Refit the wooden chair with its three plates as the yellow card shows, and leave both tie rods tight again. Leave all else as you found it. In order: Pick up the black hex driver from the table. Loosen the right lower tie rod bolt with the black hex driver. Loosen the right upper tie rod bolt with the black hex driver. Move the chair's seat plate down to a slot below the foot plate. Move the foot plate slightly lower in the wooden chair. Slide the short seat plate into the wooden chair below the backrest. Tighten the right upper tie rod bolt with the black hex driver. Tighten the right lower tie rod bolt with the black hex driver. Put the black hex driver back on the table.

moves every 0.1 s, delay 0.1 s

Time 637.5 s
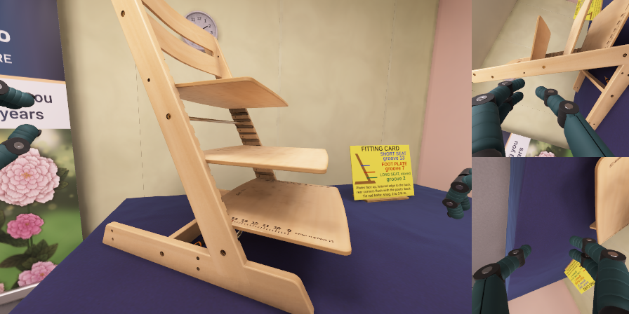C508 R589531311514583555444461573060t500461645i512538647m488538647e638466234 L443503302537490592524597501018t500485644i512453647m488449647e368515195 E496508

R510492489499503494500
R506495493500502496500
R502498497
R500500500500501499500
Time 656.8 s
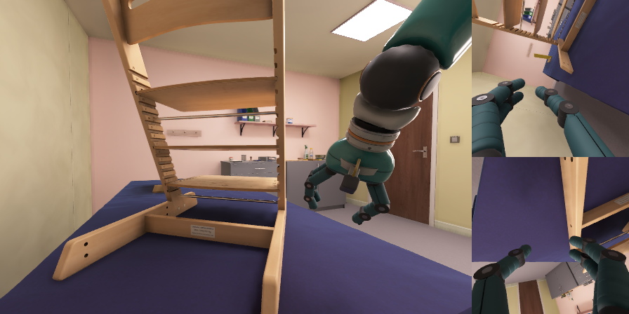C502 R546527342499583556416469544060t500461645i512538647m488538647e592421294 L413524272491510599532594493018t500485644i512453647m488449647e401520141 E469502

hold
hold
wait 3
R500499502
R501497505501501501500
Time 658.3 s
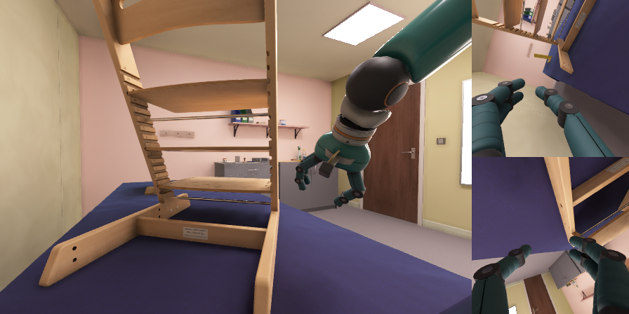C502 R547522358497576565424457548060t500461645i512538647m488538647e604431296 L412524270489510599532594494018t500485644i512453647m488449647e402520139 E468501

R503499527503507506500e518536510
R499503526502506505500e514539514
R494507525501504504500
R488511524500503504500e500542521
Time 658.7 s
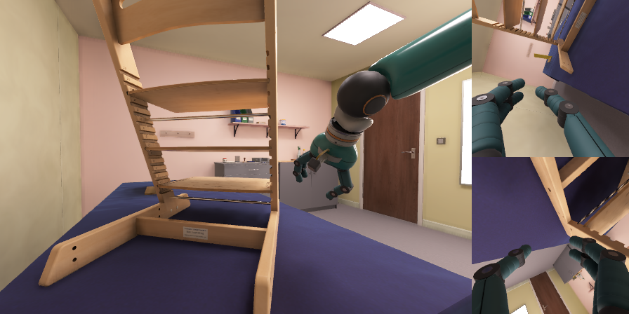C502 R548521370497573568432448553060t500461645i512538647m488538647e612447301 L412524270489510599532594494018t500485644i512453647m488449647e402520139 E468501

R481512521499502503500e494541523
R471512519498500502500e486539526
R465513516497498500500e478537528 Le500500500
R458510513497496499500e472533528
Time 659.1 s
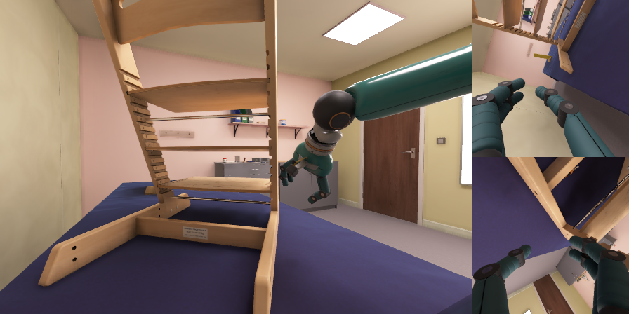C502 R540526379496575566436447556060t500461645i512538647m488538647e609464311 L412524270489511599532594493018t500485644i512453647m488449647e402520139 E468501

R453508510498495498500e467526527
R449506506499494497500e461520526
R447500503499493495500e457514524
R447497500500492494500e456509521
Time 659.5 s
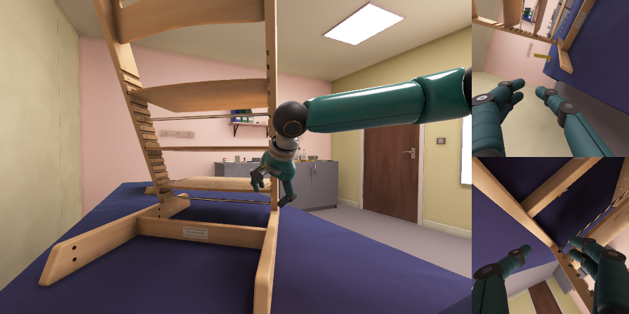C502 R519530383493577563430451552060t500461645i512538647m488538647e594477323 L412524270489511599532594494018t500485644i512453647m488449647e402520139 E468501

R449494498501492494500e456504518
R451490496502492494500e458500514
R455488495502492493500e459496511
R460487494503493493500e462493508
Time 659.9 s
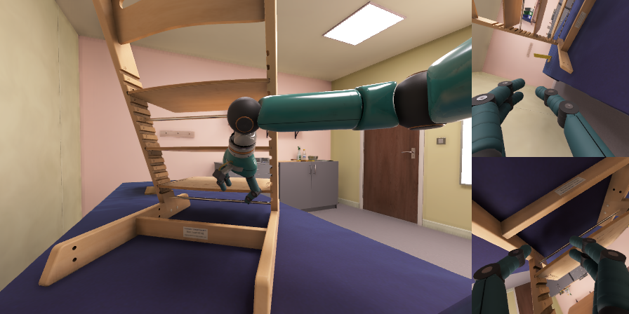C502 R497527382493577563420458543060t500461645i512538647m488538647e575479331 L412524270489511599532594493018t500485644i512453647m488449647e402520139 E468501

R465488493503494494500e466493506
R470487494503495495500e471493504
R477490495503496496500e477494502
R483491496503497497500e484494500
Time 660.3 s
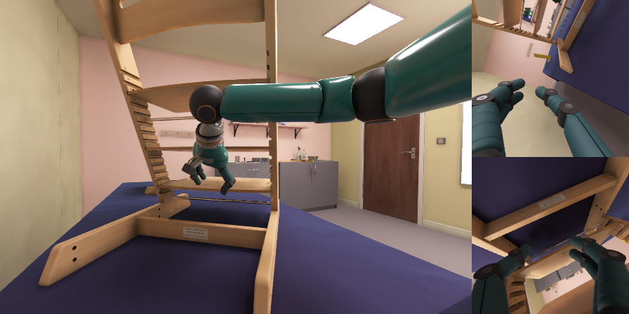C502 R481521380494575566413464533060t500461645i512538647m488538647e559476334 L412524270489511599532594493018t500485644i512453647m488449647e402520139 E468501

R489494497502498498500e489496500
R494498498
hold
hold
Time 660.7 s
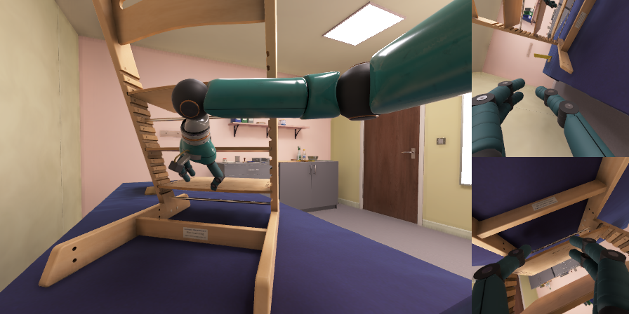C502 R475519378495573568410466529060t500461645i512538647m488538647e554474334 L412524270489511599533594493018t500485644i512453647m488449647e402520139 E468501

hold
R501502503
R501505506499499500500
R501510512498499501500
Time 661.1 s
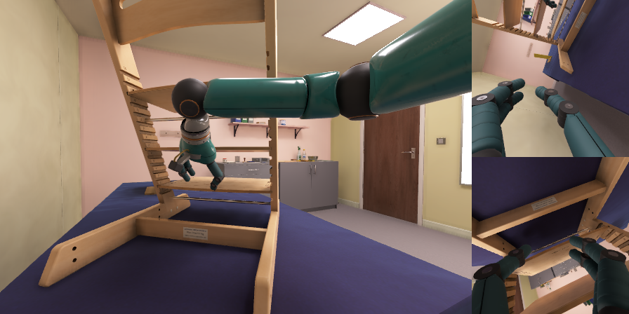C502 R475519379494573568411466529060t500461645i512538647m488538647e554474334 L412524270489510599532594494018t500485644i512453647m488449647e402520139 E468501

R502513517497499502500
R502517521497499503500
R503518523497498503500
R503520524496498503500
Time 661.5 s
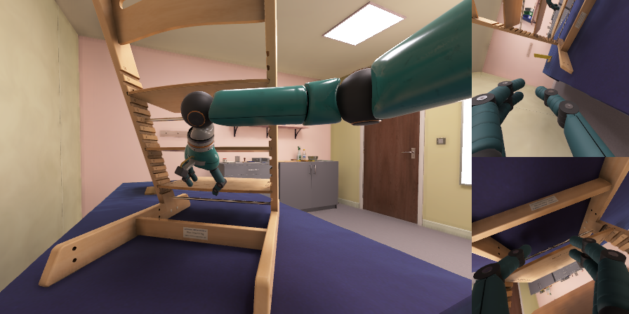C502 R476525386491576565411465529060t500461645i512538647m488538647e555477334 L412524270489511599532594493018t500485644i512453647m488449647e402520139 E468501

R503519524496498503500
R503518522497498502500
R502514519497499502500
R501510513498499502500
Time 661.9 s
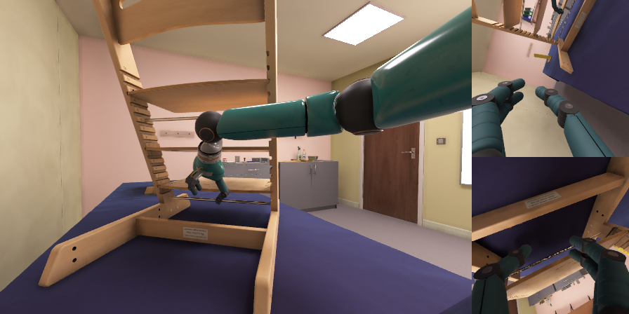C502 R477533396487579560411463529060t500461645i512538647m488538647e555481333 L412524270489511599532594493018t500485644i512453647m488449647e402520139 E468501

R501507508
hold
R500500501500500500500
hold
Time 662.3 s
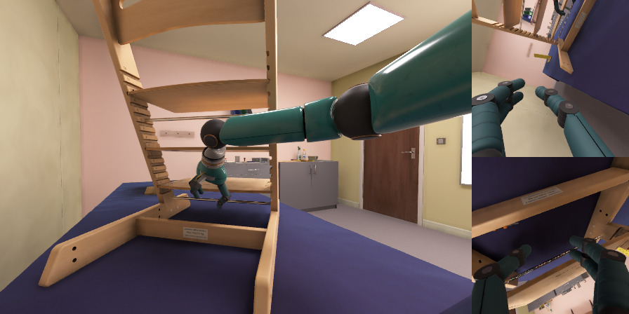C502 R477537400485580558412462529060t500461645i512538647m488538647e554483333 L412524270489511599532594493018t500485644i512453647m488449647e402520139 E468501

hold
R500500500
R500501500
R501504502498499501500
R502508504497499502500
R502513507495497504500
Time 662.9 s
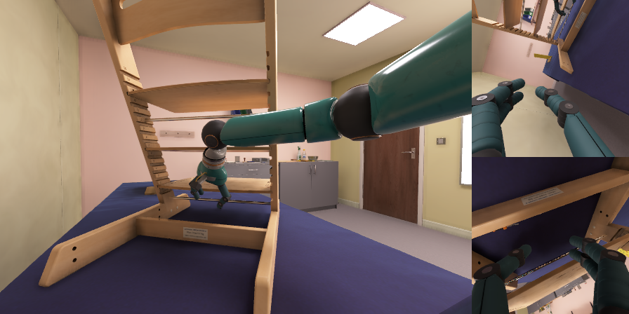C502 R478538400484581557412462529060t500461645i512538647m488538647e554483333 L412524270489510599532594493018t500485644i512453647m488449647e402520139 E468501

R503519509493496504500
R504521509493496505500
R504520508493496505500
R504518505493497504500
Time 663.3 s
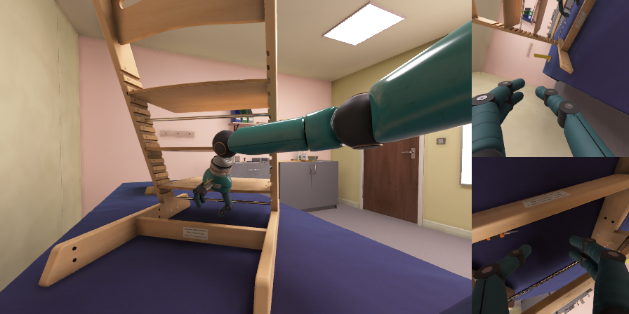C502 R479546404476585547413459528060t500461645i512538647m488538647e554487333 L412524270489511599532594493018t500485644i512453647m488449647e402520139 E468501

R503516503493498504500
R503514501493498503500
R503513501493499503500
R503513500493499503500
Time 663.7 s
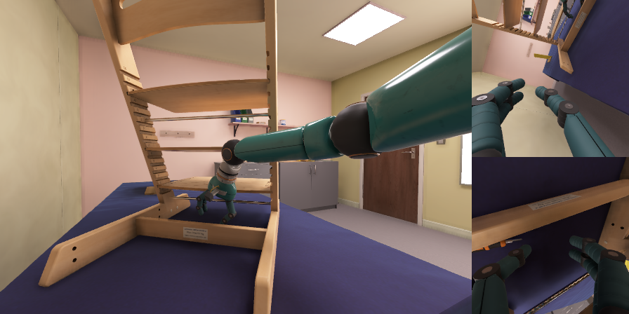C502 R480553405470588537414458529060t500461645i512538647m488538647e552491332 L412524270489511599532594493018t500485644i512453647m488449647e402520139 E468501

R503512500494499503500
R502509499495499502500
R502506500497499502500
R501503500498500501500
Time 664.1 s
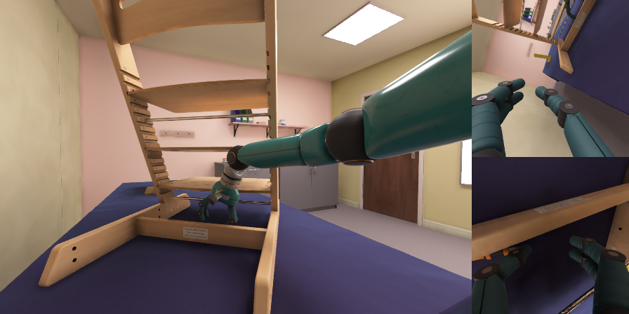C502 R481557404466589529415457532060t500461645i512538647m488538647e550494331 L412524270489511599532594493018t500485644i512453647m488449647e402520139 E468501

R500501500
hold
hold
R501502499
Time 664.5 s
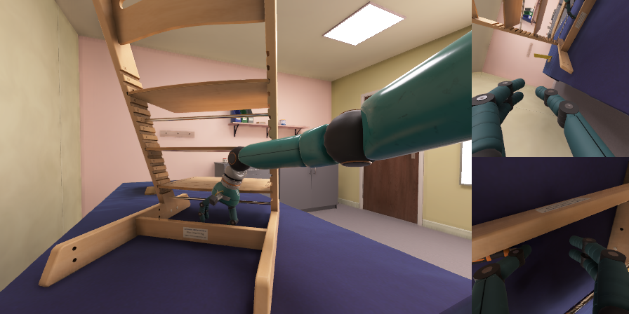C502 R481558404465590527416457533060t500461645i512538647m488538647e549494331 L412524270489510599532594493018t500485644i512453647m488449647e402520139 E468501

R501503499499500500500
R502506498497500501500
R502507497496499502500
R502509497496499501500
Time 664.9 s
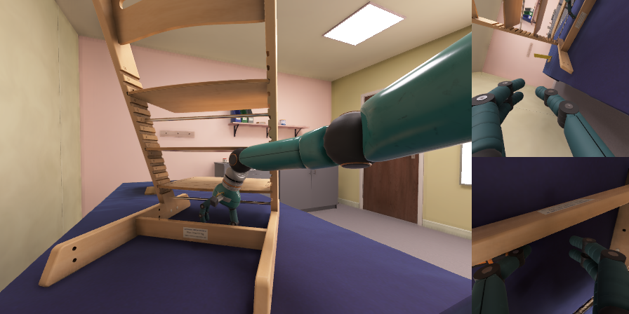C502 R482560404464590525416457534060t500461645i512538647m488538647e549495331 L412524270489510599532594493018t500485644i512453647m488449647e402520139 E468501

R502508499497500501500
R501507500498500501500
R501506500498500500500
hold
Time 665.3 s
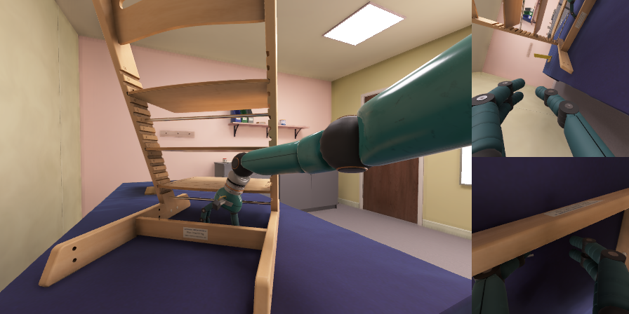C502 R482563403463591521416458535060t500461645i512538647m488538647e547497331 L412524270489511599532594493018t500485644i512453647m488449647e402520139 E468501

hold
R500501500
R500502500
hold
Rt500499501
hold
Rt500498501
hold
R500501501501500500500
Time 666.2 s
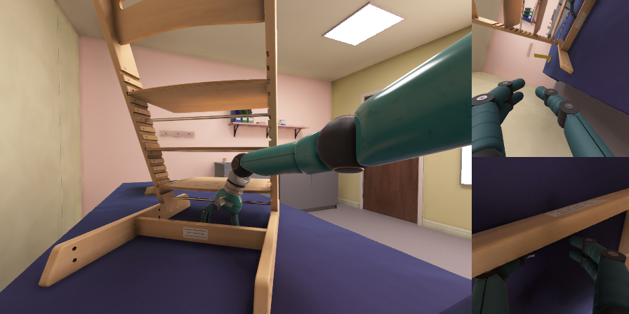C502 R482563403463591520416459535059t500462646i512538647m488538647e545497330 L412524270489510599532594494018t500485644i512453647m488449647e402520139 E468501

R501501503502500500500
R503500505503501498500t500498500 L500500500
R504500506504501497500
R505500508504501496500
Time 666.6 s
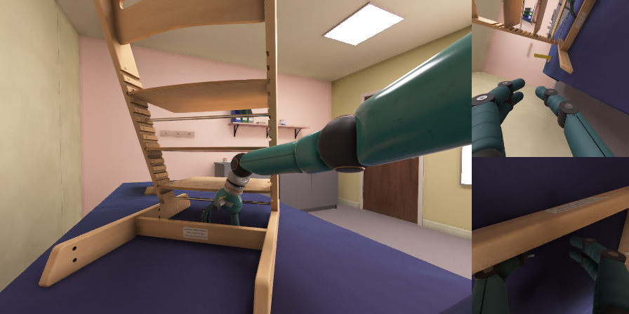C502 R483563404466591523416459535060t500461646i512538647m488538647e546497331 L412524270489511599532594493018t500485644i512453647m488449647e402520139 E468501

R505501508504501495500
R504501507505501495500
R503501506505501496500t500500499
R504501506503501496500
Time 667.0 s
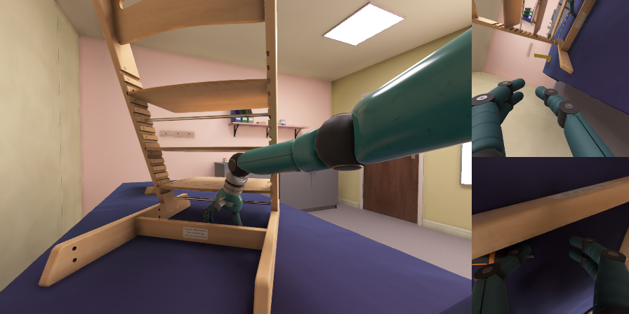C502 R485563407472591530413463533061t500460646i512538647m488538647e545496331 L412524270489510599532594494018t500485644i512453647m488449647e402520139 E468501

R503501504502500497500t500501500
R501501502e499496501
hold
hold
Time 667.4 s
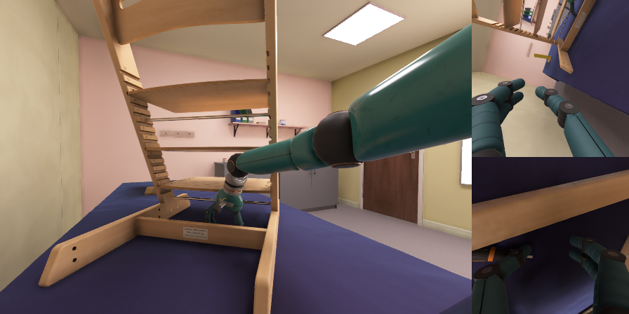C502 R486564409475591532412465533060t500461645i512538647m488538647e544495331 L412524270489510599532594493018t500485644i512453647m488449647e402520139 E468501

hold
R501500501501500499500
R502501503502500497500
R504502505503499495500
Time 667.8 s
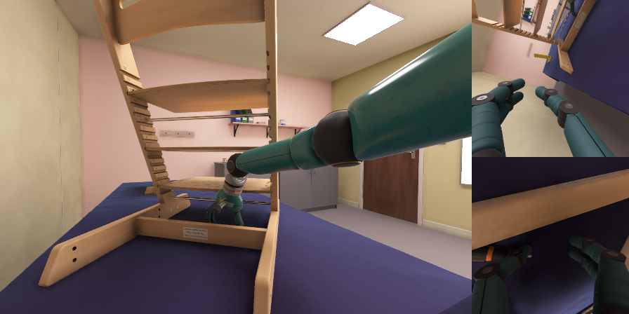C502 R487564409476591533412466532059t500461646i512538647m488538647e544494331 L412524270489510599532594494018t500485644i512453647m488449647e402520139 E468501

R505502505503499494500
R507502506503499493500t500499500
R507502506503499493500
R507502505503498494500
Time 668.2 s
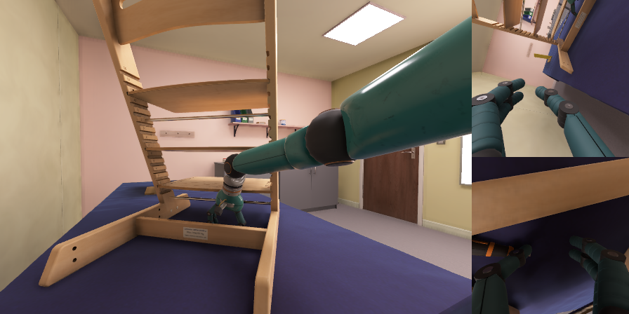C502 R489564412484592537408473529059t500462645i512538647m488538647e540494330 L412524270489510599532594493018t500485644i512453647m488449647e402520139 E468501

R506502504503498494500
R508502504503499493500
R507502503502499494500t500499500
R506502503502499495500
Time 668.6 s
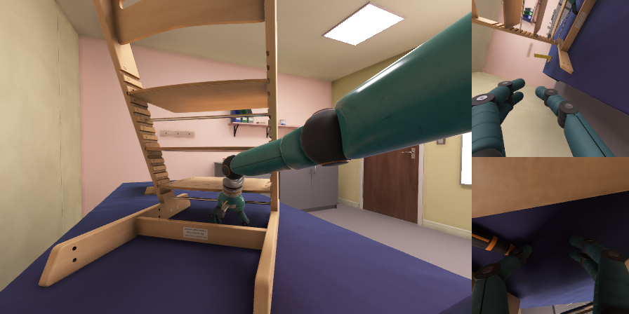C502 R492565414492591541405480526059t500461645i512538647m488538647e538494330 L412524270489510599532594493018t500485644i512453647m488449647e402520139 E468501

R504502502501499496500
R502501501t500499500
hold
Rt500498500
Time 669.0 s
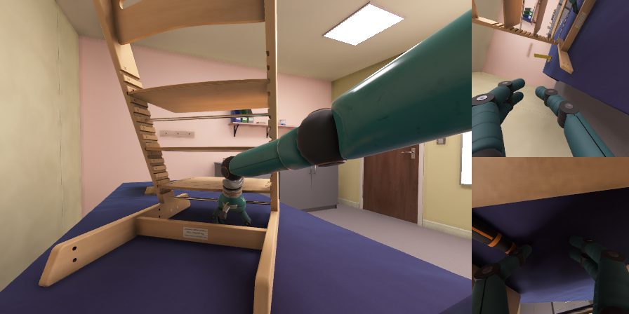C502 R494566415496591542404485525059t500461645i512538647m488538647e536494330 L412524270489510599532594493018t500485644i512453647m488449647e402520139 E468501

hold
Rt500503500i500496500m500496500
R500499500501499499500t500512500i500488500m500488500
R499497500i500488500
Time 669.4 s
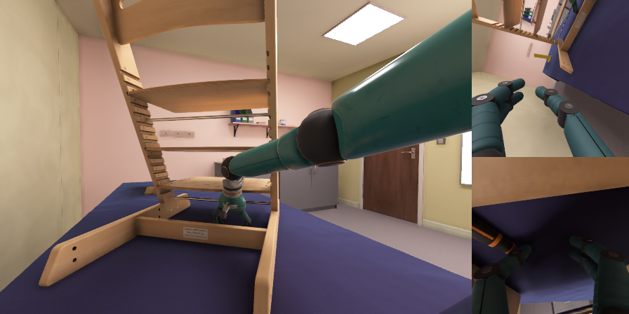C502 R494566415496591542404485525058t500462645i512536647m488536647e536494330 L412524270489510599532594493018t500485644i512453647m488449647e402520139 E468501

R498494499500498498500t500501500i500499500m500499500
R498492498500497497500t500509498i500492498m500492498
R501493498499496496500t500503500i500497500m500497500
R504496497499494496500t500512497i500491498m500491498
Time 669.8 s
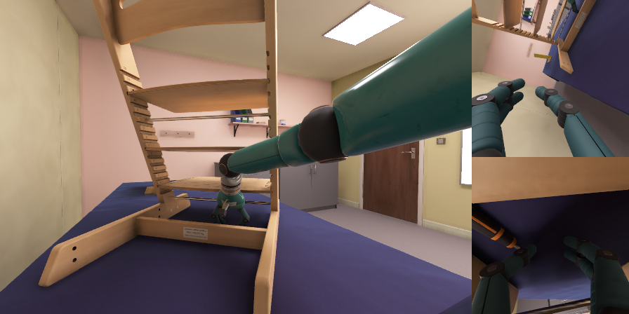C502 R494563414498591542403488521039t500471645i512527646m488527646e537493330 L412524270489510599532594494018t500485644i512453647m488449647e402520139 E468501

R508499497498493496500t500520493i500484496m500484496
R512501497498492496500t500504500i500497500m500497500
R512501497498492496500t500493503i500504502m500504502
R513501497498492495500
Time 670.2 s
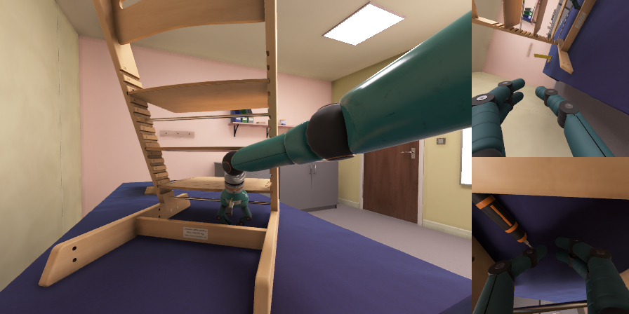C502 R497562413499592540401495510016t500485642i512517645m488517644e541492331 L412524270489510599532594493018t500485644i512453647m488449647e402520139 E468501

R512501496497492496500t500492502
R512501496497492496500
R510502495497492497500
R509502495496493498500
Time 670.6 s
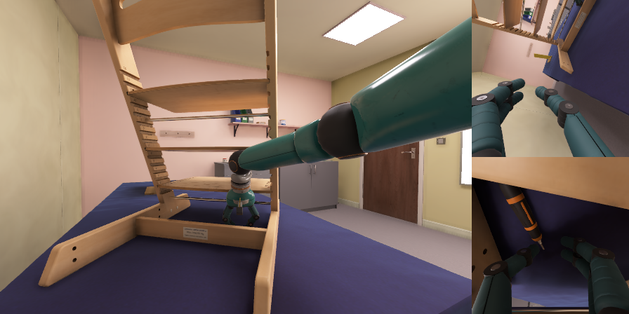C502 R503563411500593536400501498033t500474645i512524647m488524647e546491332 L412524270489510599532594494018t500485644i512453647m488449647e402520139 E468501

R507502494496493499500
R506502494496493499500
R506503494496493499500
R506503494496493500500
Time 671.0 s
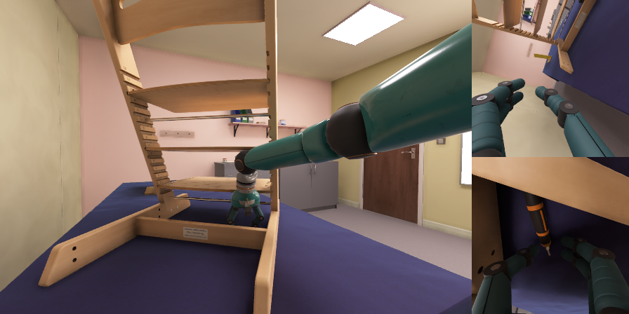C502 R506564408499595530401503487034t500474645i512524647m488524647e550491332 L412524270489510599532594493018t500485644i512453647m488449647e402520139 E468501

R506503494496494500500
R505503495496495499500
R502503497
R501503498499499500500
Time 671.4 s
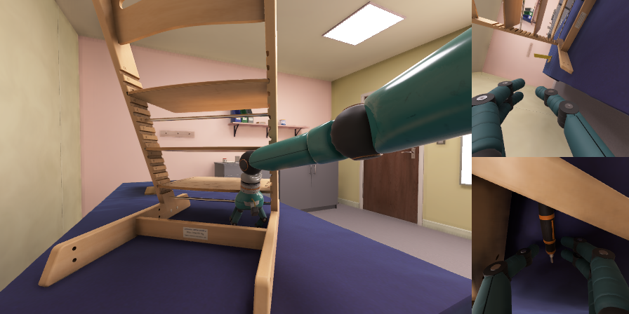C502 R508565406497597525402503479034t500474645i512524647m488524647e552492332 L412524270489510599532594493018t500485644i512453647m488449647e402520139 E468501

hold
hold
hold
R500502501498500499500
